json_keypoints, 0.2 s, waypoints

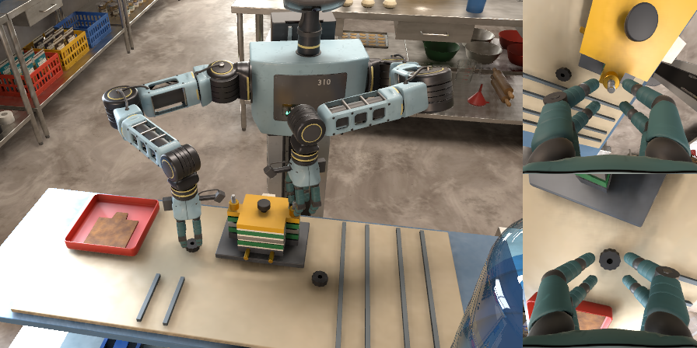R 424 -322 62, 0 0 -100, 99 13 0, 38, tips 19 -27 131, 19 27 131, -19 27 131, -19 -27 131. L 426 -50 151, 0 0 -100, -98 -19 0, 30, tips 19 24 131, 19 -22 131, -19 -22 131, -19 22 131. Base. Camera 1270 -171 897, -79 2 -61, 4 100 -1
{"right": {"points": [424.7, -322.2, 182.5, 395.5, -325.9, 62.6, 452.9, -318.5, 62.4], "thumb": [18.7, -27.3, 131.3], "index": [18.6, 26.7, 131.4], "middle": [-18.6, 26.8, 130.7], "ring": [-18.6, -27.0, 131.2]}, "left": {"points": [426.2, -50.4, 271.3, 401.5, -55.2, 151.3, 450.3, -45.6, 151.2], "thumb": [18.5, 24.0, 131.2], "index": [18.6, -21.9, 130.7], "middle": [-18.6, -22.2, 130.9], "ring": [-18.6, 22.2, 130.8]}, "base": [0.0, 0.0, 0.000]}

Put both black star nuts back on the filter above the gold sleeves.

{"right": {"points": [424.7, -322.1, 182.5, 395.1, -325.8, 62.6, 453.3, -318.3, 62.4], "thumb": [18.7, -27.5, 131.6], "index": [18.6, 27.0, 131.8], "middle": [-18.6, 27.1, 130.7], "ring": [-18.6, -27.2, 130.6]}, "left": {"points": [426.2, -50.4, 271.3, 399.5, -55.6, 151.4, 452.4, -45.2, 151.3], "thumb": [18.5, 25.4, 131.4], "index": [18.6, -24.8, 131.3], "middle": [-18.6, -25.1, 131.5], "ring": [-18.6, 25.2, 131.4]}}
